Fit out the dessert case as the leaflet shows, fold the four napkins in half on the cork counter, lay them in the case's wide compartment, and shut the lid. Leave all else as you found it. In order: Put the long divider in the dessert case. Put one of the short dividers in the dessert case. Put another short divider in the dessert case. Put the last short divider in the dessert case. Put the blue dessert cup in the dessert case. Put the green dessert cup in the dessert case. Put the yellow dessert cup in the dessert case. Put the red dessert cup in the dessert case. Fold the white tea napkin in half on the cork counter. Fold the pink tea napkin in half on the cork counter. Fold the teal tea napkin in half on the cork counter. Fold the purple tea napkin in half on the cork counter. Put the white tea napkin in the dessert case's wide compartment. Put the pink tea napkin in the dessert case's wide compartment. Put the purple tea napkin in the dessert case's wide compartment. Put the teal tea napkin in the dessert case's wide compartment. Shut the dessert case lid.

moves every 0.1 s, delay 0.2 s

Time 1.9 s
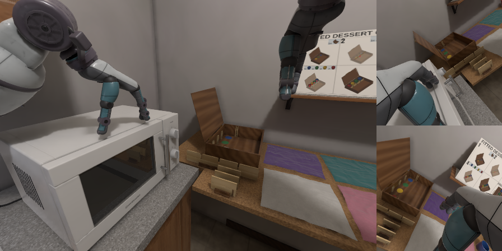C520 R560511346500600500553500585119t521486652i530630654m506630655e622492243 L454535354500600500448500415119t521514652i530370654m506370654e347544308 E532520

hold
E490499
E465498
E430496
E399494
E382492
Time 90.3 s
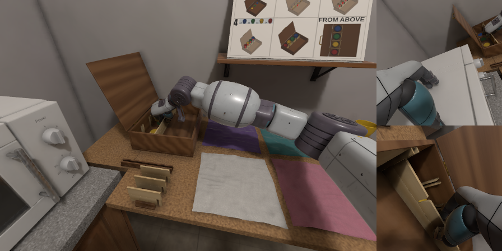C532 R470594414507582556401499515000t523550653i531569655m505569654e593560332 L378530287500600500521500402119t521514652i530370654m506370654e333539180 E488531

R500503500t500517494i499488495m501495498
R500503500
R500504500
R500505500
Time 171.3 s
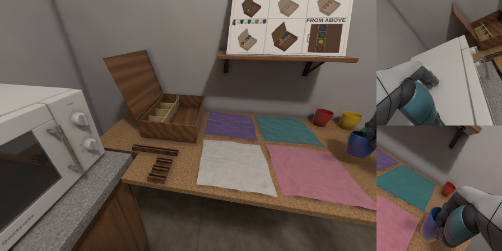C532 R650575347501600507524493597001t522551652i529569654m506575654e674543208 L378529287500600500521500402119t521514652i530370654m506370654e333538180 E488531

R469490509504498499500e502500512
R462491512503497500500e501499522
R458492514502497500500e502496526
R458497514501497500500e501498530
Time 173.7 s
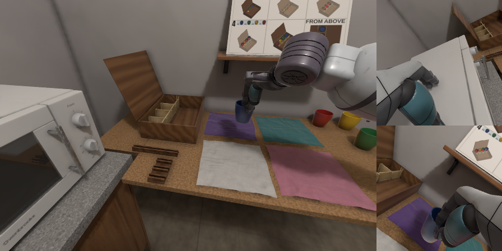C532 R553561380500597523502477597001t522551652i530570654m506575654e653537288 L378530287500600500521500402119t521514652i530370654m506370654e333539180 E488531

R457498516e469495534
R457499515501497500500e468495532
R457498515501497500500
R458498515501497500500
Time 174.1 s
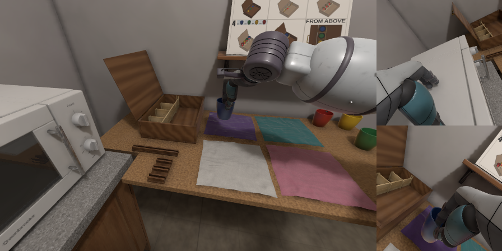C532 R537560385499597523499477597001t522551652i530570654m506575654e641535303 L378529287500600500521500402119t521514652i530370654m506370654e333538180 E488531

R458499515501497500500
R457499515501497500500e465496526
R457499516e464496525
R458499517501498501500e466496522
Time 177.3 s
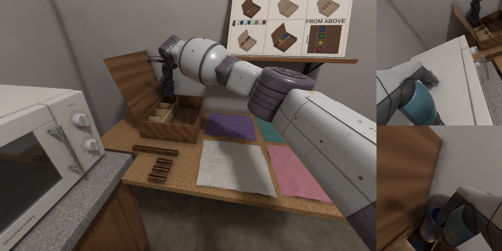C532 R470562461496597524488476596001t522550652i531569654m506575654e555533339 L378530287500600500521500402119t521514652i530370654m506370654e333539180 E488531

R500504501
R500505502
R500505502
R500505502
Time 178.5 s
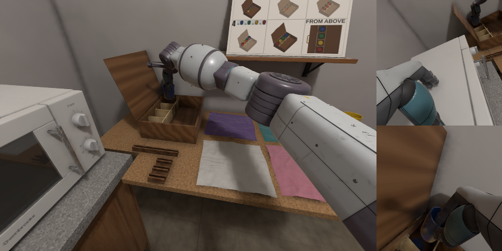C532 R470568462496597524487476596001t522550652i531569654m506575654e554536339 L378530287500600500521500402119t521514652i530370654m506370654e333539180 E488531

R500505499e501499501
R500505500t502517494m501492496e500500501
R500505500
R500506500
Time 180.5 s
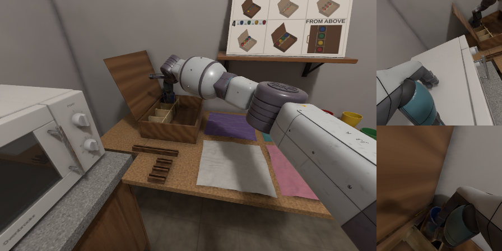C532 R470580462496597523488476596001t522550652i531568654m507575654e555542340 L378530287500600500521500402119t521514652i530370654m506370654e333539180 E488531

R500505500
R500504500
R500504500
R500504500
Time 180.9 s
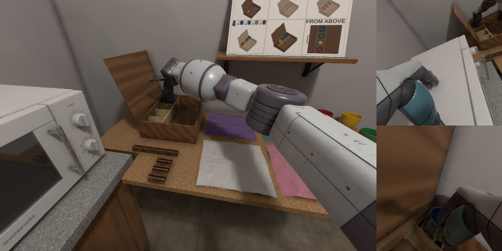C532 R470583462496597523488476596001t522550652i531568654m507575654e555543340 L378530287500600500521500402119t521514652i530370654m506370654e333539180 E488531

R500503500
R500502499
R500502499
R500503500
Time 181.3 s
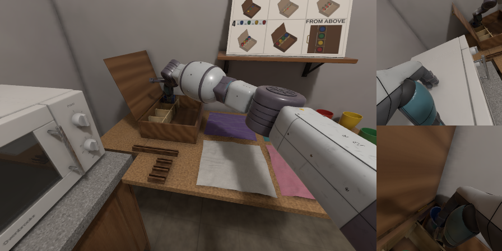C532 R470584462496597523488476596001t522550652i531568654m507575654e555544340 L378530287500600500521500402119t521514652i530370654m506370654e333539180 E488531

R500503500
R500503500
R500500500
hold
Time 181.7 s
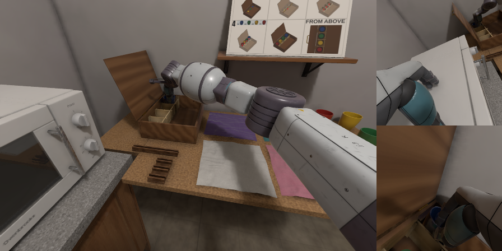C532 R470585462496597523488476596001t522550652i531568654m507575654e555545340 L378530287500600500521500402119t521514652i530370654m506370654e333539180 E488531

hold
hold
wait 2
Rt502514495i499488495m500493496
Rt501505499i499495499m500497499
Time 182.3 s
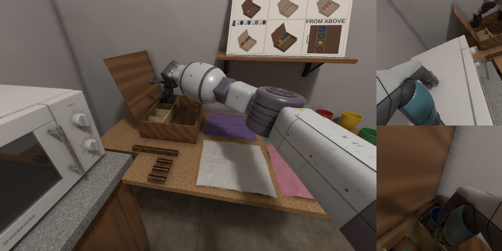C532 R470585462496597523487476596001t522550652i531568654m507575654e555545340 L378530287500600500521500402119t521514652i530370654m506370654e333539180 E488531

Rt500499500i500501500m500501500
hold
Rt500499500m500501500
Rt500499500i500500499m500501500
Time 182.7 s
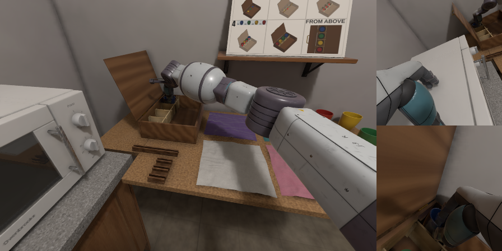C532 R470585462496597523487476596003t523550653i530570655m507575654e555545340 L378530287500600500521500402119t521514652i530370654m506370654e333539180 E488531

Rt500497500i500502500m500503500
Rt500495500i500503500m500504500
Rt500494500i500503500
Rm500501500
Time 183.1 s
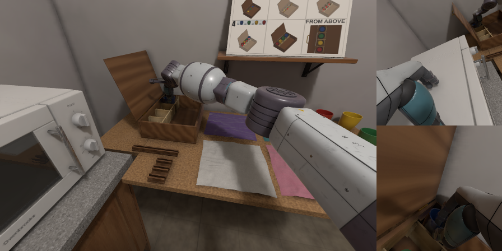C532 R470585462496597523487476596006t523548652i531572654m507577654e555545340 L378530287500600500521500402119t521514652i530370654m506370654e333539180 E488531

Rt500496501m500499500
Rt499496501m500497500
Ri500499500
Rm500497500
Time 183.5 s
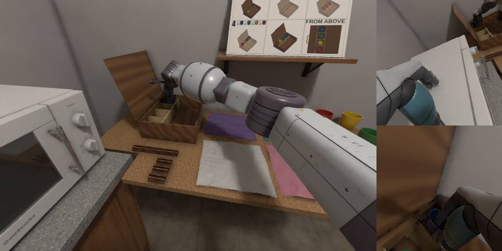C532 R470585462496597524487476596012t523544652i531575654m507580654e555545340 L378530287500600500521500402119t521514652i530370654m506370654e333539180 E488531

Rm500497500
Rt500499501
hold
Rt500499500
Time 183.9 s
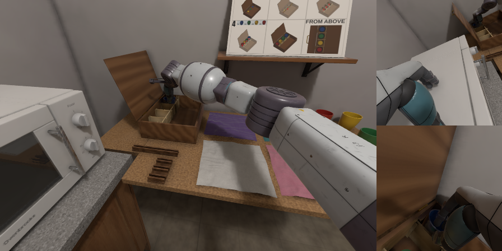C532 R470585462496597523487476596012t522543652i531574654m507576654e555545340 L378530287500600500521500402119t521514652i530370654m506370654e333539180 E488531

R500500501t500499500
R500497501t500500499
R500491500
R500486499t500501500
R500483496t500502500
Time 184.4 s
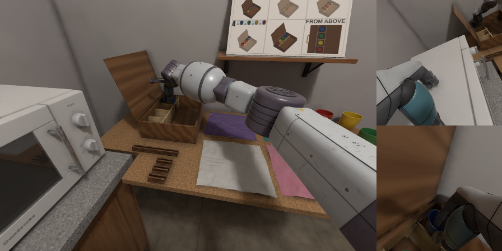C532 R470584462496597523488476596011t522543652i531574654m507575654e555545340 L378530287500600500521500402119t521514652i530370654m506370654e333539180 E488531

R501483492t500500501i500502500m500501500
R502484480t499494500i500506500m500504500
R503486468t499493500m499505500e532493498
R505487457t499494500i499504500e539493497
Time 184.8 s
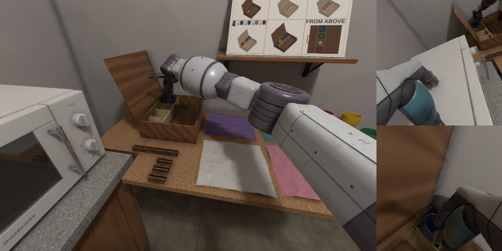C532 R470578460496597524487476596011t522543653i531575654m507576654e557542340 L378530287500600500521500402119t521514652i530370654m506370654e333539180 E488531

R507488451e541493495
R512491450498501500500e540495494
R517492452497502500500t500499500e538495493
R524496454496502499500e539497491
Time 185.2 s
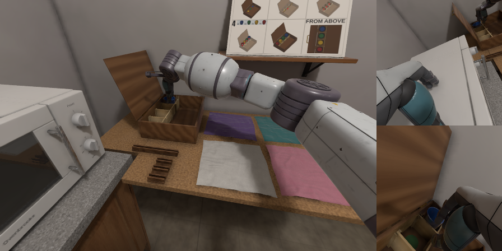C532 R472573445496597524488475596022t521537653i530580654m506580654e571540339 L378529287501600500521500402119t521514652i530370654m506370654e333539180 E488531

R528497456496503499500e538497490
R531499457495503499500e537498489
R532500457495504499500e536497488
R532499457495504499500e537497486
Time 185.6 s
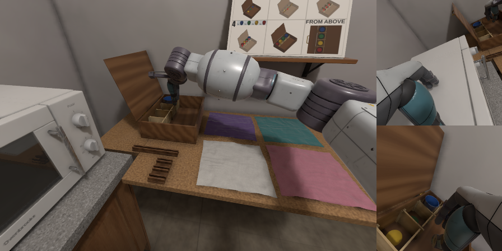C532 R481571426497597522491478597023t521536653i530580654m506580654e588539335 L377530287501600500521500402119t521514652i530370654m506370654e333539180 E488531

R532499457495504499500e536496485
R534499460495503499500
R538499465496503499500
R543499472497503500500
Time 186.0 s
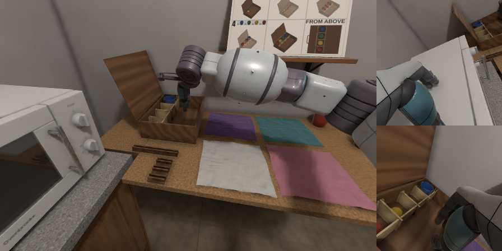C532 R494571408499598517496483598023t521536653i530580654m506580654e603538330 L377530287501600500521500402119t521514652i530370654m506370654e333539180 E488531

R547500477497503500500e540499476
R550501482497503500500e540500474
R551500483497503500500e539499472
R552501484497503500500e540501469
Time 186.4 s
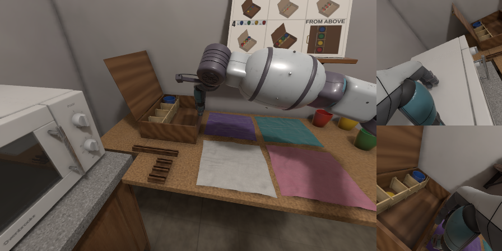C532 R513570395500599514500486599023t521536653i530580654m506580654e619538321 L377530287501600500521500402119t521514652i530370654m506370654e333539180 E488531

R552498485498503500500
R552500484498503499500
R551500484498503499500
R550501484497503500500e534500463
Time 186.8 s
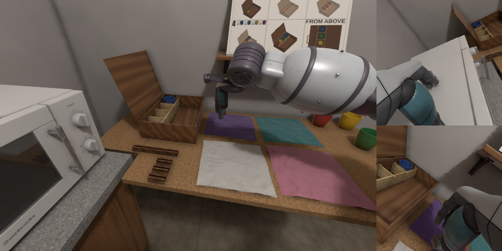C532 R532570389500599512504488599023t521536653i530580654m506580654e636538309 L377530287501600500521500402119t521514652i530370654m506370654e333539180 E488531

R551501484497503500500e531498462
R551499484498503500500
R551499484498503500500
R551500484498503500500
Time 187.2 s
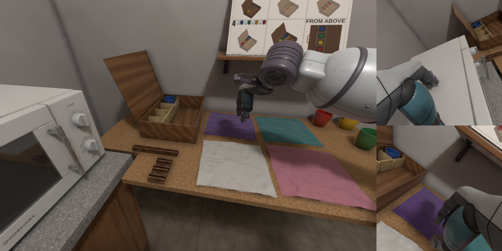C532 R555570382500600508508492599023t521536653i530580654m506580654e650539294 L377530287501600500521500402119t521514652i530370654m506370654e333539180 E488531

R551500484498503500500
R551500484498504500500
R551500484
R550500484499503499500
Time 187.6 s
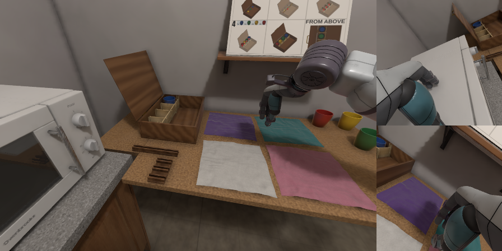C532 R576570375500600506513494599023t521536653i530580654m506580654e661540276 L377530287501600500521500402119t521514652i530370654m506370654e333539180 E488531

R551500484498503500500
R551500486498503500500
R552500489498503500500
R552501492
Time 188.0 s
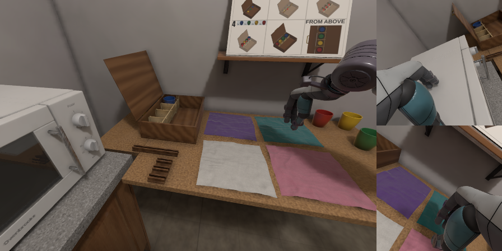C532 R597570369500600504517496598023t521536653i530580654m506580654e669541259 L377530287501600500521500402119t521514652i530370654m506370654e333539180 E488531

R553502496499502500500e508502469
R553502498499502500500e506504473
R553502499499502500500e504503476
R553501500e503501479
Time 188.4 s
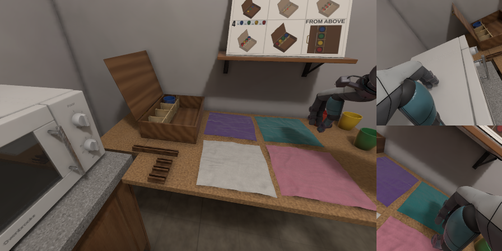C532 R616570366501600503519497598023t521536653i530580654m506580654e673540243 L377530287501600500521500402119t521514652i530370654m506370654e333539180 E488531

R553502500499502500500e503502480
R553502500
R553502500500502500500
R554501500
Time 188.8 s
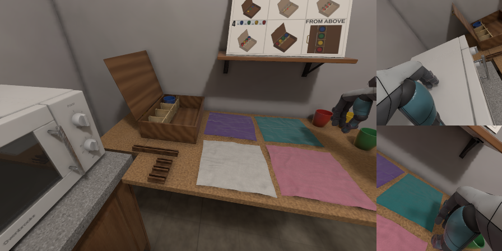C532 R641571366500600501522499598023t521536653i530580654m506580654e674541234 L378530287500600500521500402119t521514652i530370654m506370654e333539180 E488531

R553502499499502500500
R552502500e501503495
R549503500
R542504502500501499500
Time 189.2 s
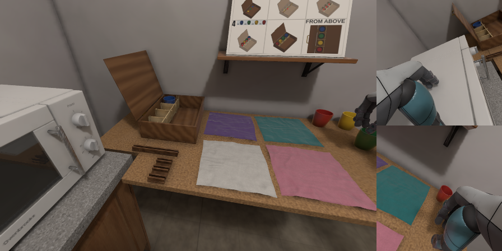C532 R662572366499600500524500597023t521536653i530580654m506580654e675541229 L378529287500600500521500402119t521514652i530370654m506370654e333539180 E488531

R534507504
R526507506
R521508507
R517508507
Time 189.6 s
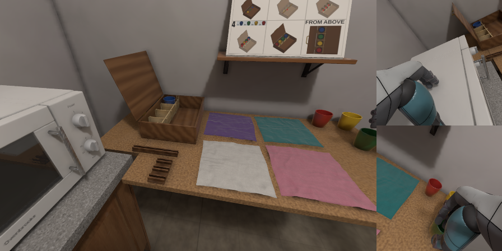C532 R679575367500600500525501597023t521536653i530580654m506580654e675542229 L377530287500600500521500402119t521514652i530370654m506370654e333539180 E488531

R516508507
R512507505
R509505504
hold
